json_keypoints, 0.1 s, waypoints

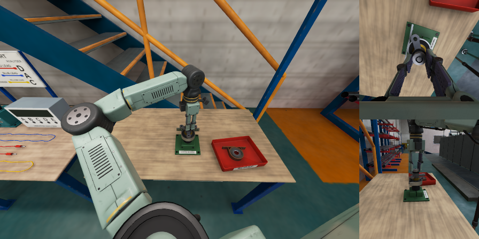R 624 -217 174, 0 0 -100, -100 8 0, 31. Base. Camera 235 -28 601, 69 -25 -68, -34 -94 0
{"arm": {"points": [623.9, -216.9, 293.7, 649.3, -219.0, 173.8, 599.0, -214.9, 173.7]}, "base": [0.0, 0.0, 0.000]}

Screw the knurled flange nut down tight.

{"arm": {"points": [623.4, -216.2, 294.7, 640.7, -228.4, 174.7, 606.4, -204.3, 174.6]}, "base": [0.4, 0.0, 0.000]}
